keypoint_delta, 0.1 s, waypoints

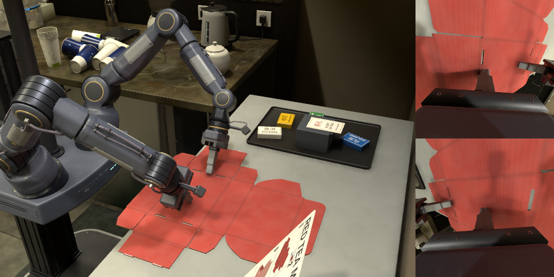R -79 778 968, 25 82 51, -33 57 -75, 0. L -15 778 1109, -23 82 -52, -34 -57 -75, 0. Base. Camera 796, -2 51 86, 100 3 0

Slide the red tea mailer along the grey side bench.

R481503509500498503497503497 L483503506497501503497501503 B500499500
